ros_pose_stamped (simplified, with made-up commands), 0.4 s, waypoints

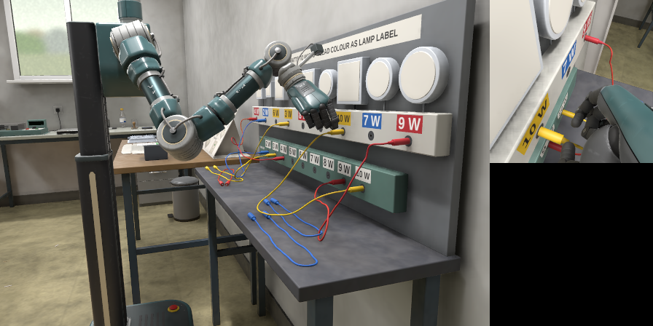R 540 -432 1005, 47 18 -86, 7 -98 -17, 10, tips 17 29 107, 18 65 108, 6 44 74, -10 39 65, -22 39 59. Base. Camera 124 -1269 1085, 22 96 -18, 97 -23 -3
pose: {position: {x: 0.5397, y: -0.4320, z: 1.0050}, orientation: {x: -0.965, y: -0.015, z: -0.245, w: 0.091}}
gripper: {position: 0.0104}
thumb: {thumb_x: 0.0175, thumb_y: 0.0290, thumb_z: 0.1066}
index: {index_x: 0.0175, index_y: 0.0653, index_z: 0.1080}
middle: {middle_x: 0.0063, middle_y: 0.0436, middle_z: 0.0738}
ring: {ring_x: -0.0096, ring_y: 0.0393, ring_z: 0.0654}
little: {little_x: -0.0215, little_y: 0.0388, little_z: 0.0593}
base: {forward: 0.0000, left: 0.0000, turn_left: 0.000}

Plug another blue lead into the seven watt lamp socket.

pose: {position: {x: 0.4833, y: -0.4087, z: 1.0191}, orientation: {x: -0.942, y: -0.221, z: -0.227, w: 0.108}}
gripper: {position: 0.0106}
thumb: {thumb_x: 0.0167, thumb_y: 0.0287, thumb_z: 0.1062}
index: {index_x: 0.0172, index_y: 0.0658, index_z: 0.1078}
middle: {middle_x: 0.0062, middle_y: 0.0439, middle_z: 0.0733}
ring: {ring_x: -0.0096, ring_y: 0.0403, ring_z: 0.0658}
little: {little_x: -0.0214, little_y: 0.0389, little_z: 0.0594}
